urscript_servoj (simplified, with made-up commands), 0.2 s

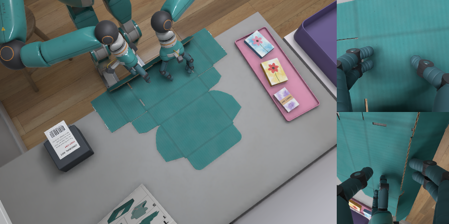R joints 65 44 -51 110 -125 83 59, 499 -70 902, 36 21 -91, -91 -15 -39, 58, tips 0 -40 146, 12 33 146, -12 38 147. L joints 79 38 -77 96 -133 75 -16, 551 65 841, 48 2 -88, -11 -99 -8, 56, tips 0 35 144, 12 -37 146, -12 -38 146. Torso joints 474. Base. Camera 933 -256 1948, -24 17 -96, 56 83 1
right: servoj([1.1376, 0.7604, -0.8910, 1.9139, -2.1765, 1.4544, 1.0348])
right: rq_move(137)
right: set_thumb([0.000, -0.040, 0.146])
right: set_index([0.012, 0.033, 0.146])
right: set_middle([-0.012, 0.038, 0.147])
left: servoj([1.3853, 0.6592, -1.3484, 1.6674, -2.3277, 1.3121, -0.2864])
left: rq_move(142)
left: set_thumb([0.000, 0.035, 0.144])
left: set_index([0.012, -0.037, 0.146])
left: set_middle([-0.012, -0.038, 0.146])
set_torso([0.474])
set_base([0.000, 0.000, 0.0000])

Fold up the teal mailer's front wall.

right: servoj([1.0378, 0.8236, -0.8363, 2.0665, -2.2072, 1.4013, 1.1297])
right: rq_move(140)
right: set_index([0.012, 0.029, 0.146])
right: set_middle([-0.012, 0.039, 0.147])
left: servoj([1.3792, 0.6481, -1.3647, 1.6488, -2.3277, 1.3157, -0.2935])
left: rq_move(135)
left: set_thumb([0.000, 0.038, 0.146])
left: set_index([0.012, -0.038, 0.147])
left: set_middle([-0.012, -0.037, 0.146])
set_torso([0.473])
set_base([0.000, 0.000, -0.0001])
